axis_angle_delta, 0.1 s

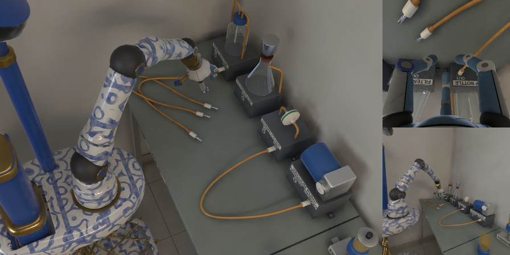R 577 262 94, 39 7 -92, 32 92 21, 39, tips 0 -28 147, 24 14 147, -24 13 147. Base. Camera 9 -750 1440, 26 51 -82, 91 -40 4

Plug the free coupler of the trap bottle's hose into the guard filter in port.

position: -3.7 -4.1 -0.1; rotation: 0.25 0.35 -0.90 13.9; gripper: 3.9; thumb: 0.0 0.0 0.0; index: 0.0 0.0 0.0; middle: 0.0 0.0 0.0
base: 0.0 0.0 0.0
